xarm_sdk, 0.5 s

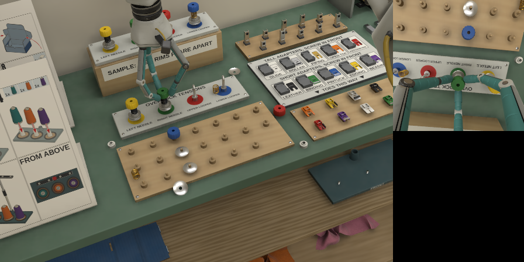R 321 -721 55, 0 0 -100, 96 -29 0, 22, tips 0 -19 199, 15 9 199, -15 8 199. Base. Camera 368 112 732, -10 -71 -70, -97 22 -9
arm.set_servo_cartesian([320.6, -720.8, 55.1, -180.0, 0.0, 73.3])
arm.set_gripper_position(109)
arm.move_thumb(0.0, -18.5, 198.8)
arm.move_index(14.6, 8.9, 198.6)
arm.move_middle(-15.1, 8.3, 199.2)
base.move(0.0, 0.0, 0.0)

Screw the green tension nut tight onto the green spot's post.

arm.set_servo_cartesian([320.1, -721.1, 56.0, -180.0, -0.1, 130.1])
arm.set_gripper_position(138)
arm.move_thumb(0.0, -21.0, 199.0)
arm.move_index(16.7, 10.1, 198.6)
arm.move_middle(-17.2, 9.6, 199.4)
base.move(0.0, 0.1, 0.0)
